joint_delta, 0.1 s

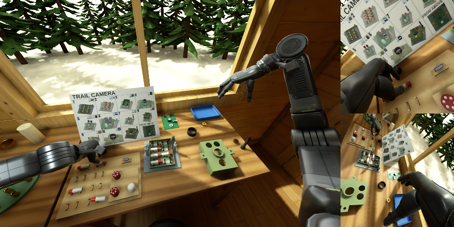R joints 65 55 -16 83 91 -110 -38, 460 -390 288, 0 0 -100, 50 87 0, 96, tips 15 -12 123, 21 106 124, 4 106 125, -13 107 122, -28 104 102. L joints 88 64 -104 126 42 -64 76, 436 237 62, 0 0 -100, -100 1 0, 7, tips 16 -31 124, 16 -63 126, 6 -44 74, -10 -40 66, -21 -39 60. Torso joints 294. Base. Camera 95 -19 566, 74 -17 -65, -22 -98 1

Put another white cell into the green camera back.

R502500500500500499501500t500500500r500500500l500500500 L483507489486476525500499t500499500i501501500m500500500r500500500l500500500 B500500500
